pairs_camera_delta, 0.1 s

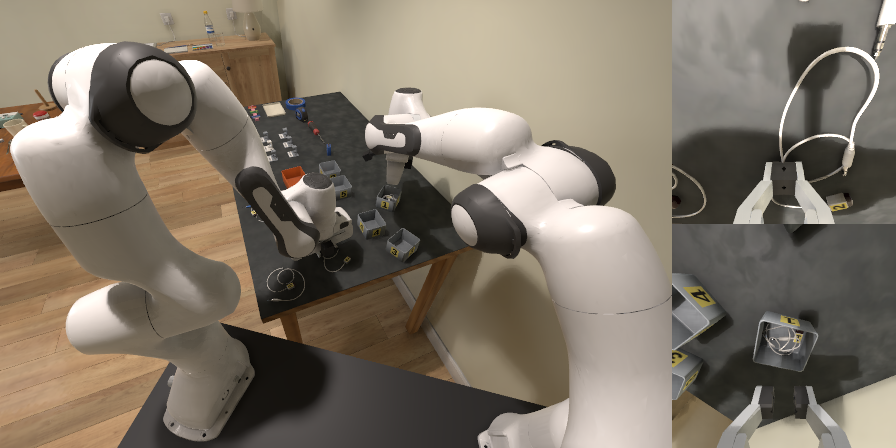R 194 -166 955, 0 68 73, 21 -71 67, 17. L -44 88 872, 0 68 73, 87 -36 33, 0. Camera 714, 0 -68 -73

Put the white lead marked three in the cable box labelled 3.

R: position x=+0 y=+0 z=+0 | L: position x=-3 y=+21 z=-19 rotation rx=+0.0 ry=-5.2 rz=-5.5 grip=-1
